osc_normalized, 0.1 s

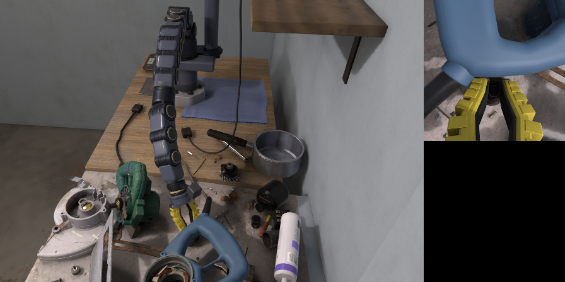R 667 107 45, 50 35 -80, 57 -82 0, 8. Camera 1140 189 710, -77 -5 -64, -8 100 2

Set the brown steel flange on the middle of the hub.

[0.000, 0.000, 0.000, 0.000, 0.000, 0.000, 0.55]
